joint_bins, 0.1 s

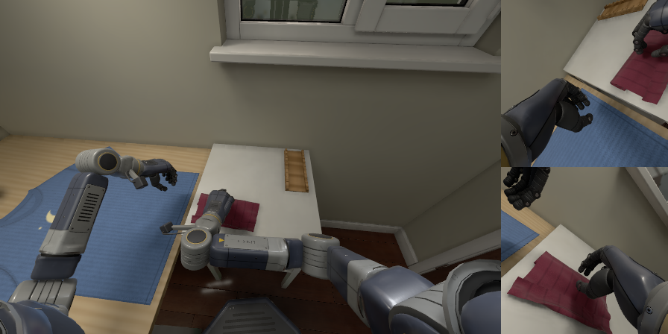R joints -14 35 -70 86 -31 -101 86, 451 78 854, 42 -11 -90, 88 -20 43, 16, tips 15 31 124, 24 62 125, 6 63 125, -10 40 66, -22 39 59. L joints 59 47 -60 90 60 -79 -28, 523 264 886, -1 0 -100, -78 62 1, 16, tips 15 -31 124, 21 -62 126, 4 -62 125, -12 -63 122, -28 -65 109. Torso joints 564. Base. Camera 112 -3 1423, 67 -4 -75, -6 -100 0

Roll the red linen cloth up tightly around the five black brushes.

129 128 127 128 127 129 129 42 128 128 128 128 128 128 128 128 128 128 128 128 128 128 128 128 128 128 128 128 128 128 41 128 128 128 128 128 128 128 128 128 128 128 128 128 128 128 128 128 128 128
